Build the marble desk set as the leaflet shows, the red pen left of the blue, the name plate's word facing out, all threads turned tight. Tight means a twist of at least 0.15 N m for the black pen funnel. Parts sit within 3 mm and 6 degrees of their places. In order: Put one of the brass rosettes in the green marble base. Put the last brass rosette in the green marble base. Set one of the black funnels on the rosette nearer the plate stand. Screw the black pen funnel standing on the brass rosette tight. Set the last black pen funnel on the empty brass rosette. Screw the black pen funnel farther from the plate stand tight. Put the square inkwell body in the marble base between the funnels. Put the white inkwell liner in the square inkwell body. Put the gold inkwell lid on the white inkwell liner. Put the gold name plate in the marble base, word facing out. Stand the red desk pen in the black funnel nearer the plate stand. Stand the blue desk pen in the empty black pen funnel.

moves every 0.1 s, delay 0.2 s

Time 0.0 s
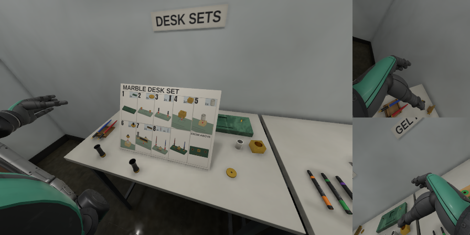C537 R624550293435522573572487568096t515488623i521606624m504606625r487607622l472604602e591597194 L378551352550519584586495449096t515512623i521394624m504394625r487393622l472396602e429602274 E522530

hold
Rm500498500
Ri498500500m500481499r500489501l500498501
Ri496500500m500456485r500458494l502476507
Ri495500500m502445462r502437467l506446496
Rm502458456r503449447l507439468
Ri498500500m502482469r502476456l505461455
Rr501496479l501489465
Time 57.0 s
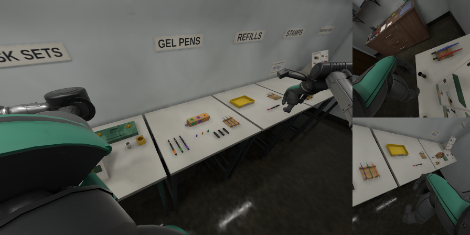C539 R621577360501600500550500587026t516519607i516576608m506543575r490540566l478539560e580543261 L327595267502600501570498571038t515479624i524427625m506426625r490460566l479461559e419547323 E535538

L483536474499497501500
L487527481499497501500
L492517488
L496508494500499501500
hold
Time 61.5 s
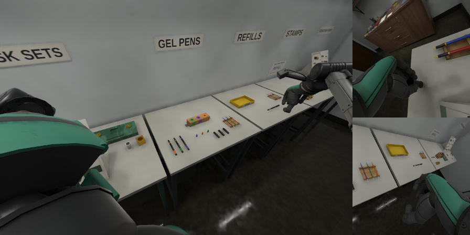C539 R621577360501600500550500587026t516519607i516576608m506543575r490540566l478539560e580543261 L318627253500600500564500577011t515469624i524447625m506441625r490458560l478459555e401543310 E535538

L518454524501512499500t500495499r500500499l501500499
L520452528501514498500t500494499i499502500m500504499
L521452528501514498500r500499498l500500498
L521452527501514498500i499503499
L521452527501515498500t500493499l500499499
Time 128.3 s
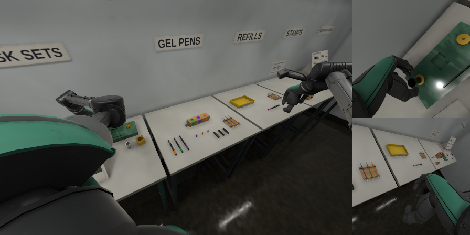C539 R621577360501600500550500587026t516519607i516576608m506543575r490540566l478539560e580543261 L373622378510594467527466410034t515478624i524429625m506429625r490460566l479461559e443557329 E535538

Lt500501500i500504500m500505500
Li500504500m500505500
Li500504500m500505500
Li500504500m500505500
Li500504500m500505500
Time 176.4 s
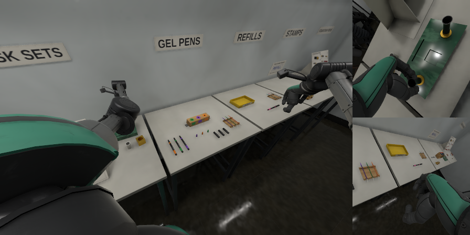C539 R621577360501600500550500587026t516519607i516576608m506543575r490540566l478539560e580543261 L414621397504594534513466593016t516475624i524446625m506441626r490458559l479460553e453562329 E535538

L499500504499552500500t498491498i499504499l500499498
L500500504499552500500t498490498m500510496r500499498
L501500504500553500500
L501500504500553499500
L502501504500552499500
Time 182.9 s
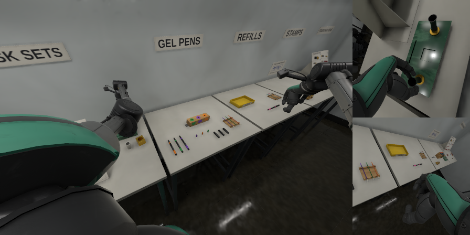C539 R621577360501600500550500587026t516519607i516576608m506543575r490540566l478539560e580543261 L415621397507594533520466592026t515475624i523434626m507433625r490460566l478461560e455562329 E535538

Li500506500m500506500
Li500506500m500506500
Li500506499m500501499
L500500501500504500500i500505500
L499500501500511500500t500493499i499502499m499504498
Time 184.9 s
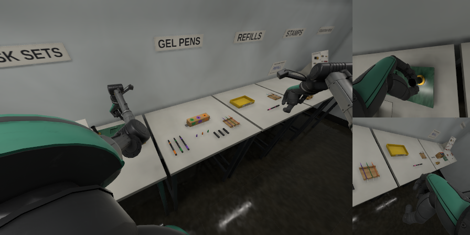C539 R621578360501600500550500587026t516519607i516576608m506543575r490540566l478539560e580543261 L414621399527594479576466444016t515475624i524445625m506441626r490459557l479459552e459579320 E535538

L503500500499551499500
L503500499499550499500
L503501499499550499500r500499499
L502501498499550499500
L502500497499550499500
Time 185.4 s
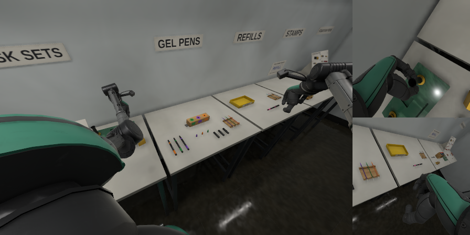C539 R621578360501600500550500587026t516519607i516576608m506543575r490540566l478539560e580543261 L415622399498594466499466406016t515475624i524446625m506441626r490458556l478458551e452579320 E535538

L501500497499551499500
L500500496498551499500
L500500496498548499500
L499501496499544499500
L498501497499538499500
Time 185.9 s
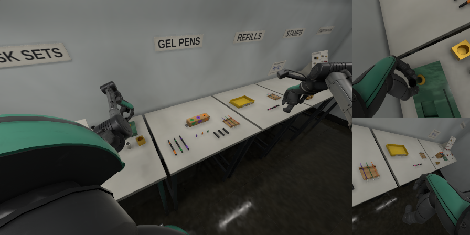C539 R621578360500600500550500587026t516519607i516576608m506543575r490540566l478539560e579543261 L416621399471594481423465447016t516475624i524446625m506442625r490457556l478458551e443573323 E535538

L498501498499528500500
L497500499499518500500t498493498i500502499m500504498
L498500500499509500500t500499500i500501500m500501500
Lt500501500i500499500m500499500
Lt499502500i499499500m500499500
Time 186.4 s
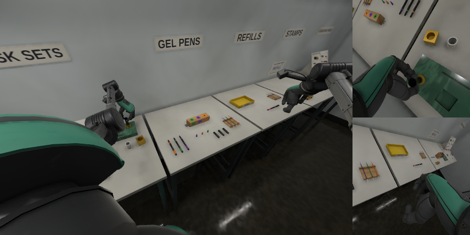C539 R621578360501600500550500587026t516519607i516576608m506543575r490540566l478539560e579543261 L416621398466594501406466502017t516475624i524445626m506441625r490457556l478458551e438567325 E535538

Lt499503500i499498500m500498500
Lt499503500i499498500m500497500
Lt500507500i500488500m500489500r500502502l500501502
Lt500504500i500485499r500502506l500501503
L499500499t500501500i500486499m500492500r500501505l501503504
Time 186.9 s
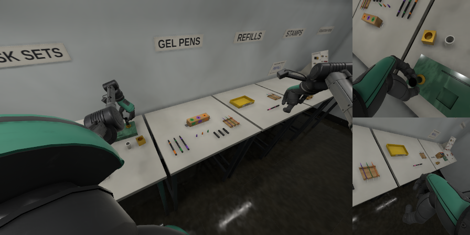C539 R621578360501600500550500587026t516519607i516576608m506543575r490540566l478539560e580543261 L416621398466594502406466505023t516478624i524442626m506439626r490457556l478458551e438567325 E535538

Lt499497500i500494500r500501503l501501505
Lt499496500i500499500r500500502l500500503
Li500502500r500500502l500500503
L500500500500497500500r500500502
L500500501500489500500r500500502e505503500
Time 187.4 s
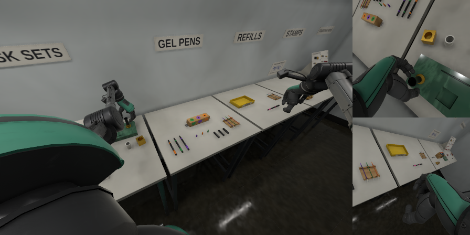C539 R621578360501600500550500587026t516519607i516576608m506543575r490540566l478539560e580543261 L416622398466594502406466504037t515479624i524427625m506429626r490460561l479461557e438567325 E535538

L500499502500478500500r500500502l500500502
L500499503500467501500r500500502
L499499503501458501500r500500502
L499500503501452500500
L498499503501449500500
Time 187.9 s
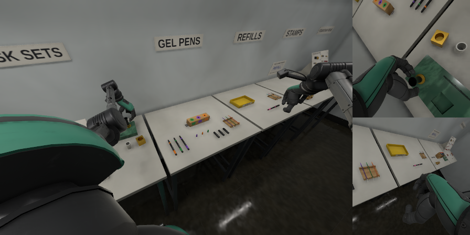C539 R621577360501600500550500587026t516519607i516576608m506543575r490540566l478539560e580543261 L416621398467594490410465475035t515478624i524429625m506429626r490460565l478461560e440569324 E535538

L497499503500449501500e519512495
L497500502500448501500
L497499502501448501500
L497499501501448501500
L496499499501448500500
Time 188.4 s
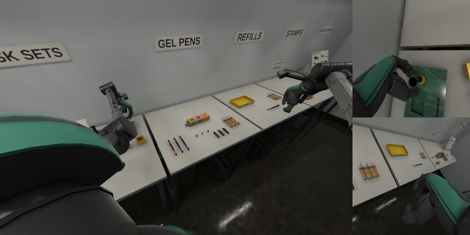C539 R621577360501600500550500587026t516519607i516576608m506543575r490540566l478539560e580543261 L415621399488594467468465412035t515478624i524429625m506429626r490460566l478461560e449577321 E535538

L496499499500448500500
L497499499500448501500
L498500498500448501500
L498500497500448500500
L498499497500448500500
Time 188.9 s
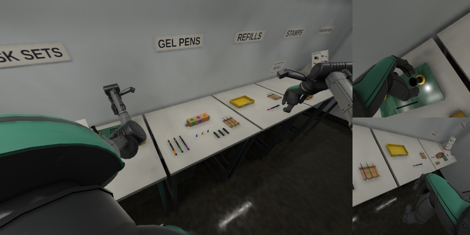C539 R621577360501600500550500587026t516519607i516576608m506543575r490540566l478539560e580543261 L414621399520594472556466424035t515478624i524429625m506429626r490460566l478461560e457580320 E535538

L499499496500448501500
L500499496500448501500
L501499496500448500500
L501500496500448500500
L501500496500448501500
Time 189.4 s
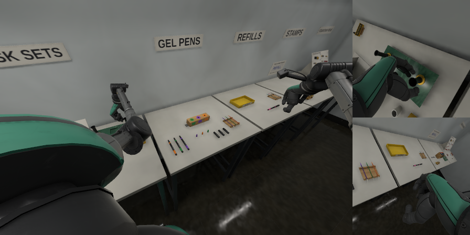C539 R621577360501600500550500587026t516519607i516576608m506543575r490540566l478539560e580543261 L414621398534594502594466504035t515478624i524429625m506429626r490460566l478461560e461575322 E535538

L501499497501447501500
L503499497501447500500
L503499497500450500500t500495500i500504500m500506500
L503500498500454500500
L502500499501461500500t500495500i500504500m500506500
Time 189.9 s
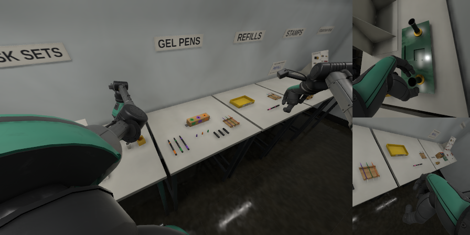C539 R621577360501600500550500587026t516519607i516576608m506543575r490540566l478539560e580543261 L415621397517594530548466581035t515478624i524429625m506429626r490460566l478461560e458566327 E535538

L501500500501470500500t501500500i500505500m500506500
L501499500500481500500m500506500
L500499499500492500500i500505500m500506500
Li500505500m500506500
Li500505500m500501499
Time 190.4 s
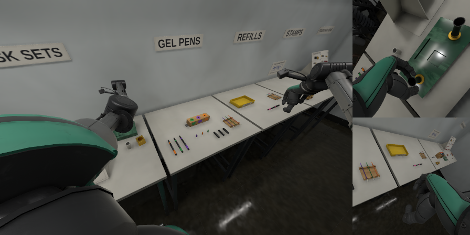C539 R621577360501600500550500587026t516519607i516576608m506543575r490540566l478539560e580543261 L415621397496594534490466593023t515475625i524435625m506438626r490460566l478461560e451559330 E535538

L500500500500500500500i500505500
Li500505500
Li500505500
L500499500500504500500t500497500i500501500
L499499500500512500500t500493499i499502499m500503499r500500499l501500499
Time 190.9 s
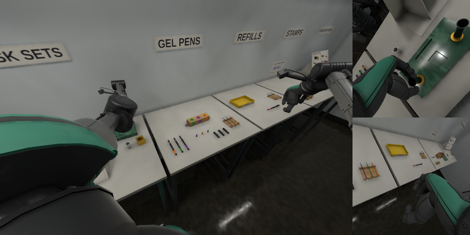C539 R621577360501600500550500587026t516519607i516576608m506543575r490540566l478539560e580543261 L415621397495594534488466593020t515476625i524442626m507440625r490460566l478461560e451559330 E535538

L498500500500522500500t500491498i499503498r500500497l501500497e509505500
L497500501500533500500i499504498m500504499
L497500501500541500500t500491498r500500497l501500497
L497500502499547500500m499505498r500500497l501500497
L497500503499551500500t499492498
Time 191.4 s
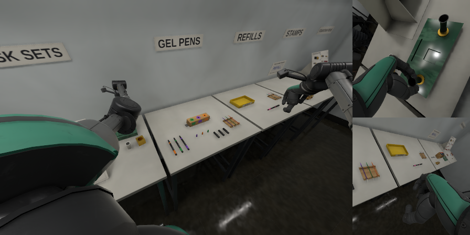C539 R621577360501600500550500587026t516519607i516576608m506543575r490540566l478539560e580543261 L415621397506594534518466592017t516473624i524444625m507440625r490460564l479461558e454561329 E535538

L498500503500553500500r500500497l500500498
L499499503500553500500t498492498r500500497l500500498
L499499503499553500500e508515491
L500500503499552500500t498490498i499503499m500505498r499499498l500499498
L500500503500552500500t498489497i499504499m500506498
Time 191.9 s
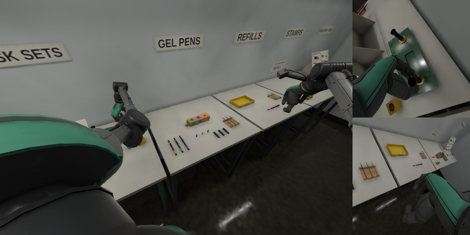C539 R621578360501600500550500587026t516519607i516576608m506543575r490540566l478539560e580543261 L414622398531594514585466539016t517473624i524444625m506440625r491460559l479461554e460572324 E535538

L501500503500553499500t497489497
L501500503500553499500r500499499l500499499
L502500503500552499500m500506497
L502500502500552500500
L502500502500552500500i499503499r500499499l500499499
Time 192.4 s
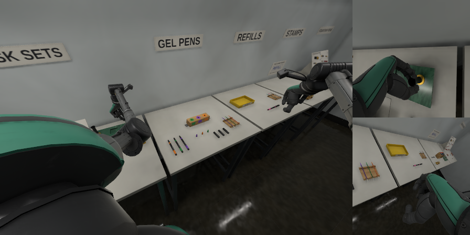C539 R621578360501600500550500587026t516519607i516576608m506543575r490540566l478539560e580543261 L414621398529594481580466450016t516473624i523444625m506440625r490459557l479459552e460578321 E535538

L502500501499552499500
L502500500499552499500
L502500500500552499500
L502500499499553499500
L502500498499553499500t496488497i500502499r500499500e482487507
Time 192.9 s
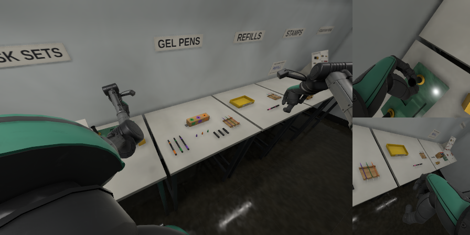C539 R621578360500600500550500587026t516519607i516576608m506543575r490540566l478539560e579543261 L415622399500594465504465406016t516474624i523445625m506441625r490458556l478458551e453579320 E535538

L501500498499552498500
L500500498499552498500
L500500497499550499500
L499500497499546499500
L499500498499539499500
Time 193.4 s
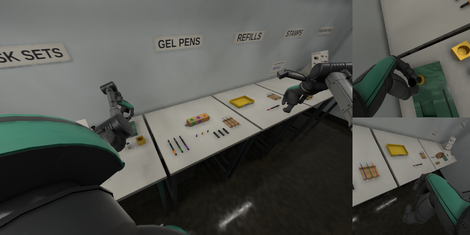C539 R621578360501600500550500587026t516519607i516576608m506543575r490540566l478539560e579543261 L416622398471594480423465446016t516474624i524445625m506441625r490457556l478458551e443573323 E535538

L499501499499529499500
L499501500499519500500t497494499i500501500m500503499
L499500500500509500500t500499500m500501500
L499500501500503500500t500501500i500499500m500499500
Lt500502500i500499500m500499500
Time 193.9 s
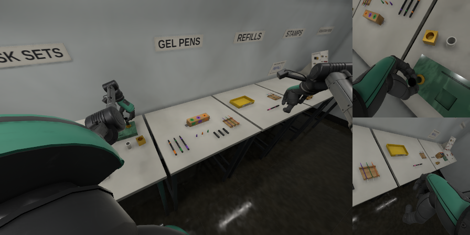C539 R621578360501600500550500587026t516519607i516576608m506543575r490540566l478539560e580543261 L416622398465594501406465503016t516473624i524444625m506440625r490457556l478458551e438567326 E535538

Lt499503500i500498500m500497500
Lt499503500i499498500m500497500
Lt499506500i500488500m500491500r500502502l500501501
Lt499503499i500484499r500501504l501502505
Lt499500500i500487500r500503505l500501503
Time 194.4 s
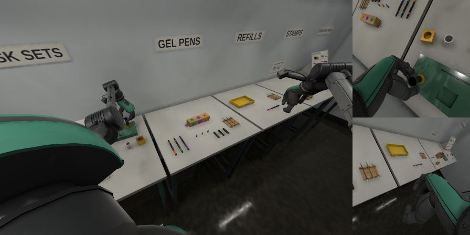C539 R621578360501600500550500587026t516519607i516576608m506543575r490540566l478539560e580543261 L416622398465594503407465506022t516477625i524441625m506437625r490457556l478458551e438567325 E535538

Li500496500m500497500r500501506l501501505
Ll500501504
Lr500499503
L500500500500494500500r500500502l500501502
L500500501500486500500r500500502
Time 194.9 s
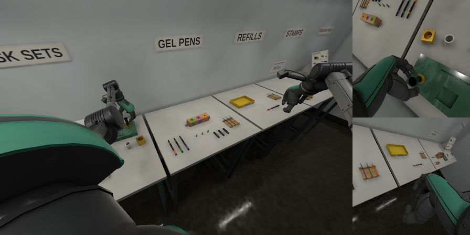C539 R621578360501600500550500587026t516519607i516576608m506543575r490540566l478539560e580543261 L416622398465594502406465506035t515478625i524428625m506429625r490460563l479460557e438566325 E535538

L500500502500475500500l501500501
L500500503500464500500e510512497
L499500503501456500500
L498499503501451501500
L497499503501449501500
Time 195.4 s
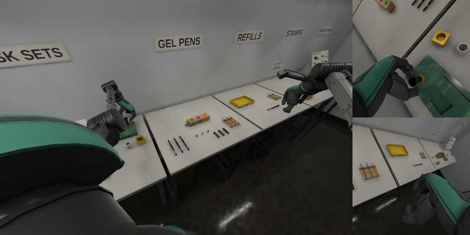C539 R621577360501600500550500587026t516519607i516576608m506543575r490540566l478539560e580543261 L416622398467594489411465472035t515478625i524428625m506429625r490460566l479461559e440569324 E535538

L497500502501448500500
L497499502500448500500e520509496
L497499501500448500500
L497499501501448501500
L497500500500448501500
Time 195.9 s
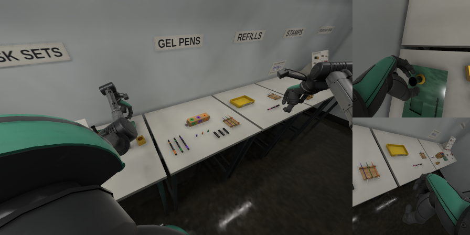C539 R621577360501600500550500587026t516519607i516576608m506543575r490540566l478539560e580543261 L415621399490594467472466410035t515478625i524428625m506429625r490460566l479461559e449577321 E535538

L497499499500448501500
L497499498501448501500
L497499498501448501500
L498499497500448500500
L499499497500448500500
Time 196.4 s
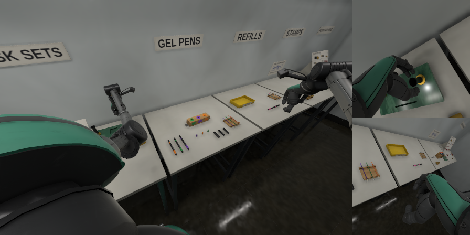C539 R621577360501600500550500587026t516519607i516576608m506543575r490540566l478539560e580543261 L414621398521594474559466427035t515478625i524428625m506429625r490460566l479461559e458579320 E535538

L499499496500448500500
L500500496500448500500
L500500496500448501500
L501499496500448501500
L502499496501447500500
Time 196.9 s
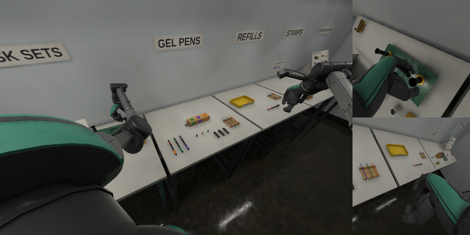C539 R621577360501600500550500587026t516519607i516576608m506543575r490540566l478539560e580543261 L414621398534594503594466509035t515478625i524428625m506429625r490460566l479461559e461575323 E535538

L502499497501447500500
L502500498500448500500t500498500
L502500498500451500500t500494500i500504501m500504501
L503499498500455500500
L503499499500464500500t500494500i500505500m500504500
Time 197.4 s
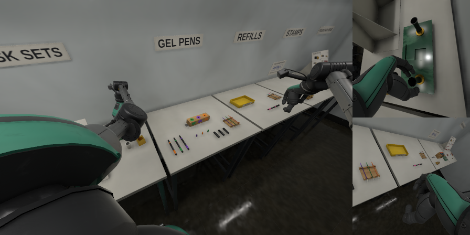C539 R621577360501600500550500587026t516519607i516576608m506543575r490540566l478539560e580543261 L414621397516594530544466583034t515478625i524428625m506429625r490460566l479461559e457565328 E535538

L501499499501474500500t500500499i500507500m500506500
L500500499501484500500i500507500m500506500
Li500506500m500505500
Li499507499m500506499
Lt500501500i500507499m500506499
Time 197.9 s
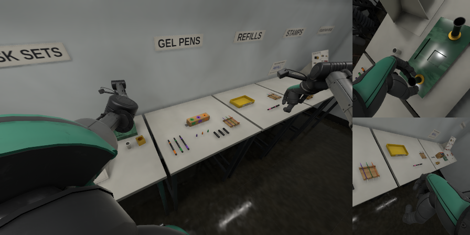C539 R621577360501600500550500587026t516519607i516576608m506543575r490540566l478539560e580543261 L415621397496594534490466593023t515474624i524437626m506436626r490460566l479461559e451559330 E535538

Li500506500m500501500
L500499500500506500500i500501500
L499499500500515500500t501495499i499501499m500503498
L498500501500526500500t501491499i499502498m500505498r500500497l500500498e510505498
L497500501499535500500t501493499m500504499
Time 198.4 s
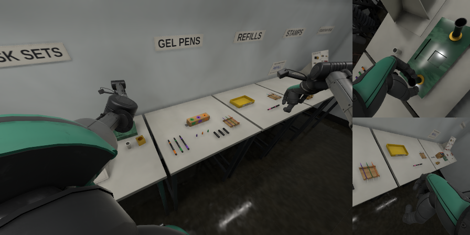C539 R621577360501600500550500587026t516519607i516576608m506543575r490540566l478539560e580543261 L415621397497594534493466594019t514476624i524444626m506439626r490460566l479461559e451559330 E535538

L497499501499543500500t500493499i499503499m500504499l500500497
L497500502500549500500m500505498r500500497
L497500503500552500500t499493498l501499498
L498500503499553500500t498493498r500500497l501499498
L498500503499553500500m500504498r499500497l500499498e510517491
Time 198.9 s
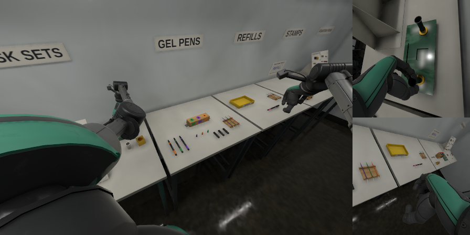C539 R621578360501600500550500587026t516519607i516576608m506543575r490540566l478539560e580543261 L414622397520594528554466577017t516474624i523444625m506440626r491460562l479461556e458566327 E535538

L499500504500552500500t498492498l500500498
L500499504500552500500t498491498m500505498r500499497l500500498
L501499503500553500500l500499498
L501500503500553500500t498493498m500504498r500499498
L501500503500552500500t498492498m500505498r499499499l500499499
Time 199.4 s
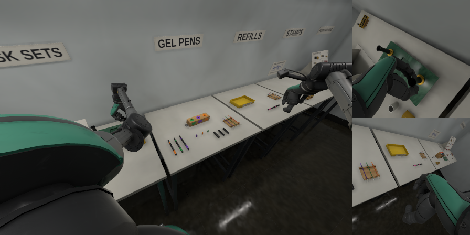C539 R621577360501600500550500587026t516519607i516576608m506543575r490540566l478539560e580543261 L414622398534594499594466497017t515474624i523444625m506440625r490459558l479460553e461575322 E535538

L502500502499552499500t499490498i500503499r499499499l500499499
L502500502499552499500m500505498
L502500502500552499500r500499499
L503500501500552499500t498489497
L503500500500553499500
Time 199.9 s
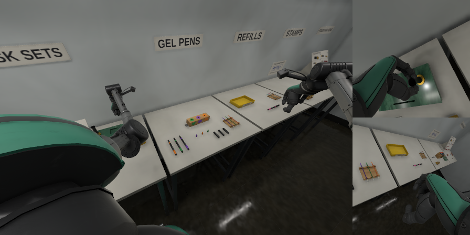C539 R621577360501600500550500587026t516519607i516576608m506543575r490540566l478539560e580543261 L415622399517594470550465420017t515474624i524444625m506441625r490458556l478458551e457579320 E535538

L502500499499553499500
L502500499499552499500e483489506
L502501498499552499500
L501501498499552499500
L501500497499552499500
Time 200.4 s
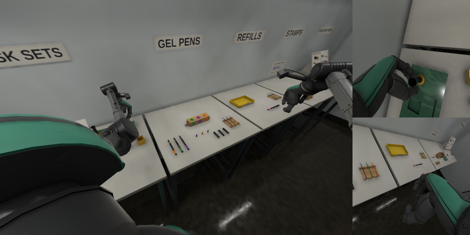C539 R621577360500600500550500587026t516519607i516576608m506543575r490540566l478539560e580543261 L415621399485594469461465415017t516474624i524445625m506441625r490457556l478458551e448576322 E535538

L500500497499549499500
L499501497499545499500
L499501498499537499500
L499501499499527499500t497490498i499502499
L499501499499515499500t499496499i500501500m500502499
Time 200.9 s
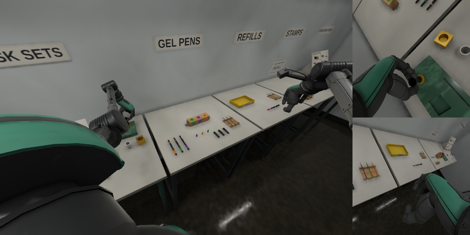C539 R621577360501600500550500587026t516519607i516576608m506543575r490540566l478539560e580543261 L416621398466594493408465481017t516474624i524444625m506440625r490457556l478458551e440569325 E535538

L499500500499506500500t500501500i500499500m500499500
L499500501499502500500
Lt500502500i500499500m500498500
Lt499503500i500498500m500497500
Lt499504500i500496500m500496500
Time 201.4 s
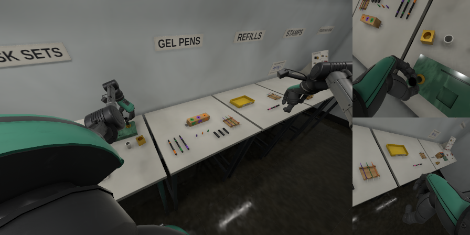C539 R621577360501600500550500587026t516519607i516576608m506543575r490540566l478539560e580543261 L416621398466594502406466507019t516475624i524442625m506439625r490457556l478458551e438566326 E535538

Lt499505500i500486500m500491500r500500503l501502503
Lt499503500i499485499r500501504l500501503
L500500499t499500500i499490500r500502507l501502505
Lt500498500i499498500r500501504l500501503
Lr500500504
